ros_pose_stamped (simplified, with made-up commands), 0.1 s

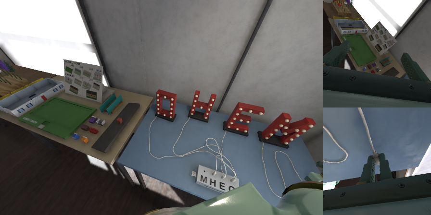R -4 -681 40, -33 25 -91, -60 -80 0, 11. L 363 444 616, 95 10 -29, 18 -96 23, 110. Base. Head -17 44. Camera 108 -25 686, 68 -21 -70, -29 -96 0
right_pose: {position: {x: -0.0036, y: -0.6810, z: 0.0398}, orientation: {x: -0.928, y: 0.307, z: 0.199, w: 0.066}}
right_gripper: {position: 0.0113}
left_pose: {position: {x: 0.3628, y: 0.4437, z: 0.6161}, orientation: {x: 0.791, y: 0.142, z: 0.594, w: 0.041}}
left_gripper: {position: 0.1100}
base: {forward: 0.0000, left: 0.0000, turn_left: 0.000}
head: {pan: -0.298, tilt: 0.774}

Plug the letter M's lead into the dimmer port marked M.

right_pose: {position: {x: -0.0033, y: -0.6776, z: 0.0800}, orientation: {x: -0.944, y: 0.292, z: 0.143, w: 0.047}}
right_gripper: {position: 0.0003}
left_pose: {position: {x: 0.3626, y: 0.4445, z: 0.6158}, orientation: {x: 0.791, y: 0.142, z: 0.594, w: 0.041}}
base: {forward: 0.0000, left: -0.0001, turn_left: 0.000}
head: {pan: -0.296, tilt: 0.774}
